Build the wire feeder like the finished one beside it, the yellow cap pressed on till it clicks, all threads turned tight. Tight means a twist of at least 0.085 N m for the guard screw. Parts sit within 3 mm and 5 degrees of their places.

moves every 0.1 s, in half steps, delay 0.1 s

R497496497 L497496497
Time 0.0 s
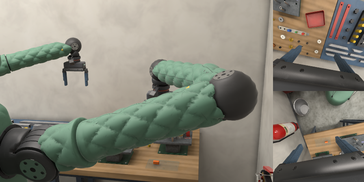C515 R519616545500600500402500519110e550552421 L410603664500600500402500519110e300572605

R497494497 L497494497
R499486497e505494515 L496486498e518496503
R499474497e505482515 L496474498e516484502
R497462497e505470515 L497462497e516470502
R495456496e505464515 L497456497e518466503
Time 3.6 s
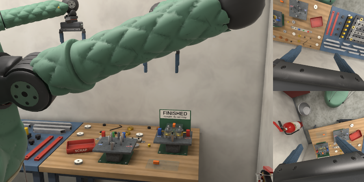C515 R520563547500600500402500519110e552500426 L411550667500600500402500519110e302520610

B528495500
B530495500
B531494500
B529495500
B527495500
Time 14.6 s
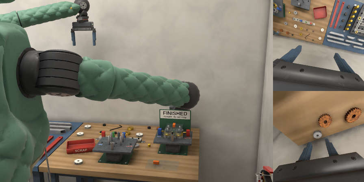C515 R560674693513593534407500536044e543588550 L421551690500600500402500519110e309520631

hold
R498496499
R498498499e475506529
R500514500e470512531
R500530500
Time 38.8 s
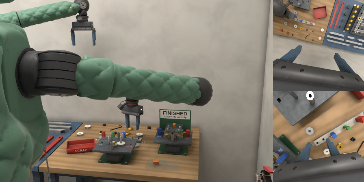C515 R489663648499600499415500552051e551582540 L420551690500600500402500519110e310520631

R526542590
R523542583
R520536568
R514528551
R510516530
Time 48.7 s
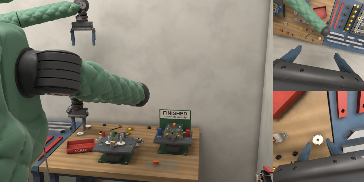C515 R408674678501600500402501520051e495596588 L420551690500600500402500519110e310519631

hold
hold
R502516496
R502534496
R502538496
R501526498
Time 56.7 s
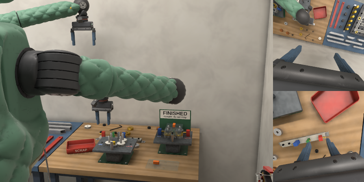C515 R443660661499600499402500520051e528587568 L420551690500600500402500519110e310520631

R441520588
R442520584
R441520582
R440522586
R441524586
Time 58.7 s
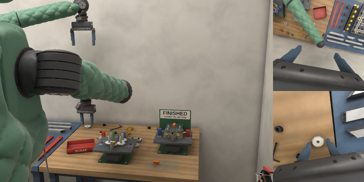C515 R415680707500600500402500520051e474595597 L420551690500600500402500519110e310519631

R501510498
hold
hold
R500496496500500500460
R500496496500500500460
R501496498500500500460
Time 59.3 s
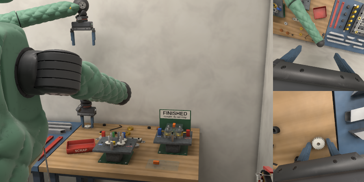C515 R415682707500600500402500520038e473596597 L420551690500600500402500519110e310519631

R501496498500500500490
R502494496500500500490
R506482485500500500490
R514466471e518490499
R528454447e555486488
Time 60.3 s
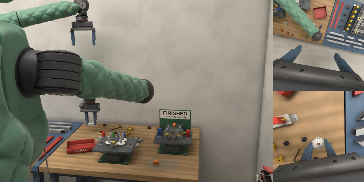C515 R427668683500600501402500520037e505591585 L420551690500600500402500519110e310519631

R547460405e577486454
R547460405e574488450
R546464402e571492447
R546464402e567490445
R545466404e564490442
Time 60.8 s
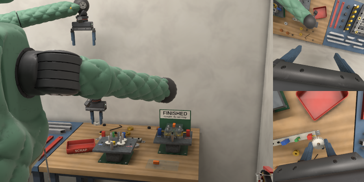C515 R439658659500600501402500520037e527587569 L421551690500600500402500519110e310520631

R548466403e561490440
R548468403e560488438
R546472402e559486435
R546476402
R547478400
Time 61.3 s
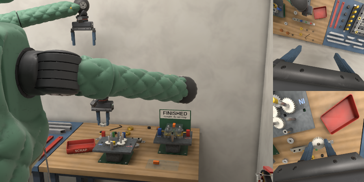C515 R451651634500600500402500520037e545582550 L421551690500600500402500519110e310520631

R546484407
R540490417
R531500435
R521504453
R509504473
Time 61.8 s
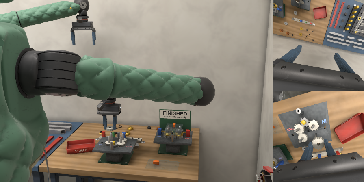C515 R461650614500600500402500520037e555580533 L421551690500600500402500519110e310520631

hold
hold
hold
R499502497
R499508497
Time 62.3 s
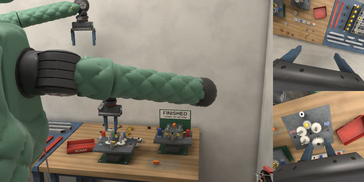C515 R461651613500600500402500520037e556580531 L420551690500600500402500519110e310520631

R497514497
R497518497e494506510
R497530497
R498538499
R498542499
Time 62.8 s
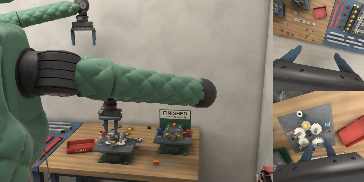C515 R461658613500600500402500520037e555582532 L420551690500600500402500519110e310520631

R498536499
R499526497
R499514497
hold
hold
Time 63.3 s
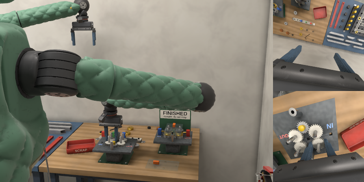C515 R461664613500600500402500520037e555585532 L420551690500600500402500519110e310520631

R498496499
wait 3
R497496497500500500511
hold
hold
R498498499
R498490499
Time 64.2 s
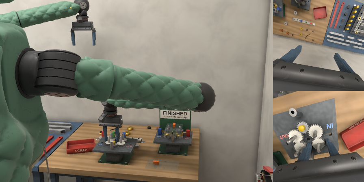C515 R461664613500600500402500520048e555585532 L421551690500600500402500519110e310520631

R498470499
R498448510
R495434535
R493442566
R491474591e464498567
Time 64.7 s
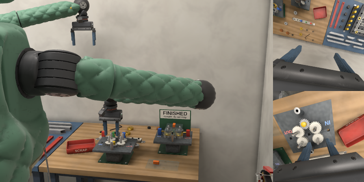C515 R461653618500600500402500520048e553581536 L421551690500600500402500519110e310520631

R492508605e452510576
R493530609e445520577
R493540603e443526572
R493542592
R494536578
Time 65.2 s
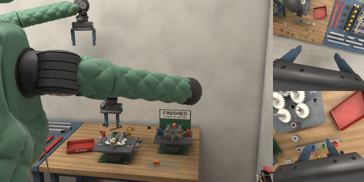C515 R460659645500600499402500520048e542585553 L421551691500600500402500519110e310520631

R495530561
R497520540
R498508516
hold
hold
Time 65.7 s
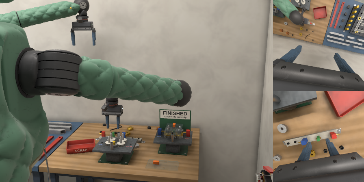C515 R460665657500600499402500520048e537587558 L421551690500600500402500519110e310519631

R498516499501500498476
R498536499
R499540497500500500500
R499528497e485516509
R499512497e487510510
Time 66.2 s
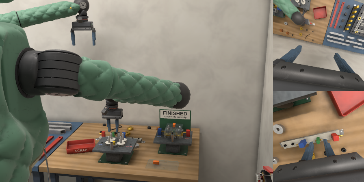C515 R460671657500600499402500520024e535591558 L420551690500600500402500519110e310520631

Re489504511
hold
R496496498
hold
hold
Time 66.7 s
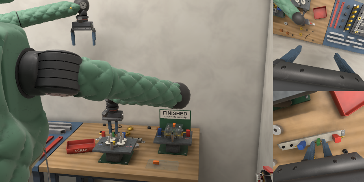C515 R460673657500600500402500520024e535590558 L420551690500600500402500519110e310520631

hold
R499496497500500500476
R499496497
hold
hold
R496486498
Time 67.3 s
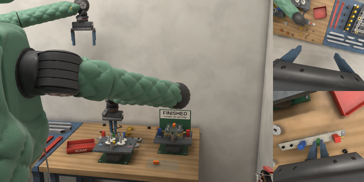C515 R460673657500600500402500520011e536590558 L421551690500600500402500519110e310520631

R496466498
R500442489
R502420473
R506414453
R510418433e534470470
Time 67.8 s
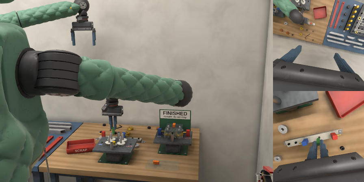C515 R460660653500600500402500520011e541585555 L421551690500600500402500519110e310520631

R511432420e537472463
R511438414e540472456
R512448408
R512456406
R515468400
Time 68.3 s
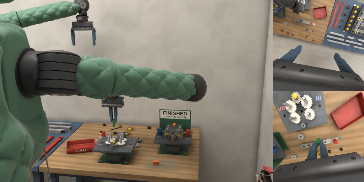C515 R464644632500600500402500520011e553577540 L421551690500600500402500519110e310520631

R513482398
R514504402e530494441
R511530420
R507546447
R501548470
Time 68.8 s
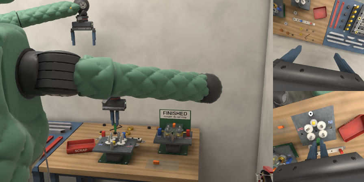C515 R467645609500600500402500520011e560576524 L420551690500600500402500519110e310520631

R498536488
R497516497
hold
hold
hold
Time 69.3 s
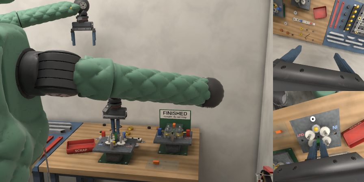C515 R468652607500600499402500520011e560578523 L421551691500600500402500519110e310520631

R499500497
R498504499
R498508499
R498508499
R496510498
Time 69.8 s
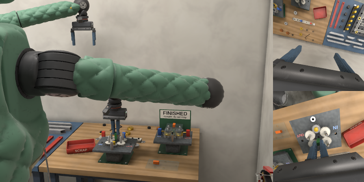C515 R468653607500600499402500520011e560579523 L421551690500600500402500519110e310520631

R496508498
R497508497
R497508497
R496508498
R498508499
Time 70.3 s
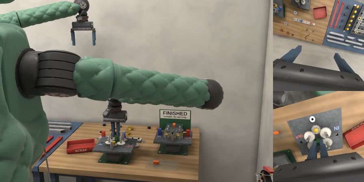C515 R468656607500600500402500520011e560580523 L421551690500600500402500519110e310520631

R498510499
R499508497
hold
hold
R496498498
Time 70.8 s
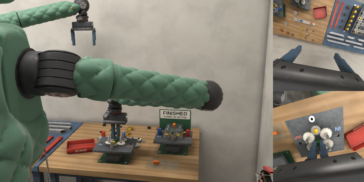C515 R468659607500600500402500520011e559581523 L421551690500600500402500519110e310520631

hold
hold
R498498499502500501539
hold
hold
hold
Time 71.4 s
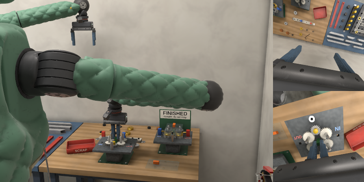C515 R468659607500600500402500520032e559581523 L421551690500600500402500519110e310520631

hold
hold
hold
R497482497
R498462499
R501452520e495480522
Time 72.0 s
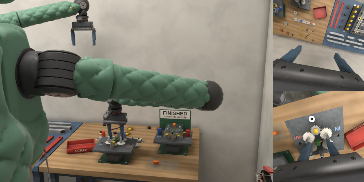C515 R468657607500600500402499520050e560580523 L421551690500600500402500519110e310520631

R504456549
R507474578
R511496595
R513514600
R514520598501500498500
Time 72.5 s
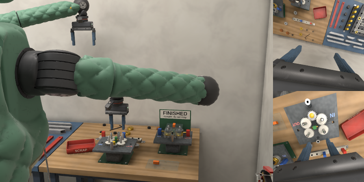C515 R470651624499600500402499520050e555579534 L420551690500600500402500519110e310520631

R511524595e457518569
R511524595e454516570
R511528595e450520570
R512532593e447524567
R511536595e442528569
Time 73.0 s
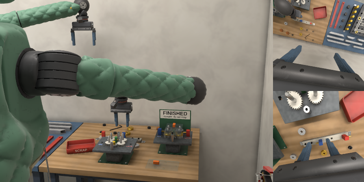C515 R474659650500600499402500520050e545583549 L421551690500600500402500519110e310520631

R511540591e441526567
R510542586e440526564
R510542577
R506538559
R502532542
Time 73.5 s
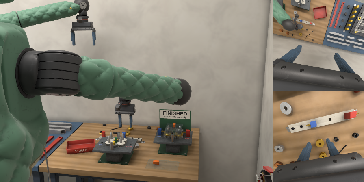C515 R478670672500600499402500520050e533588562 L421551690500600500402500519110e310520631

R502518522
hold
hold
R499516497
R502536496
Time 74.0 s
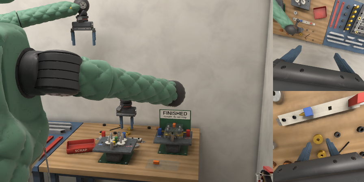C515 R478674677500600500402500520050e531590564 L421551690500600500402500519110e310520631

R502540496
R498528499
R496514498
hold
hold
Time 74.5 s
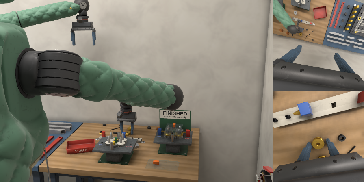C515 R479682676500600500402500520050e529593564 L421551690500600500402500519110e310520631

R499496497
R499496497500500500460
R498496499500500500460
R498496499500500500460
R498496499500500500461
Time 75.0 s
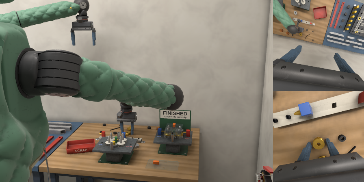C515 R479682676500600500402500520037e529593564 L421551690500600500402500519110e310520631

R497494497
R498478488e494494510
R496458477e506484500
R497438454e524480484
R494432431e536480469
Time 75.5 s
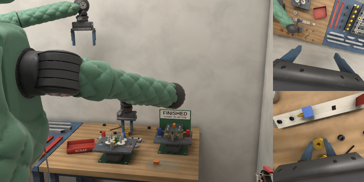C515 R478677674500600500402500520037e534589561 L421551690500600500402500519110e310519631

R495428416e541478463
R493432411e541478458
R493436406e540480456
R491442404e538482453
R491446399e537482450
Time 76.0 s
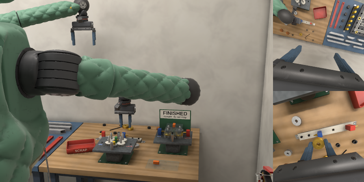C515 R477660652500600501402500520037e548582546 L421551690500600500402500519110e310520631

R492450397e535482450
R493454396e534484447
R492460393e533484444
R492468393
R492478393
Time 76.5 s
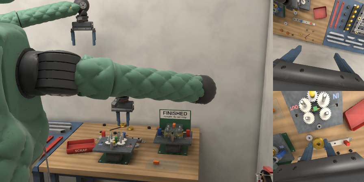C515 R476649625500600501402500520037e558576528 L421551690500600500402500519110e310520631

R492492397
R493502406
R494508424
R495510448
R494506472
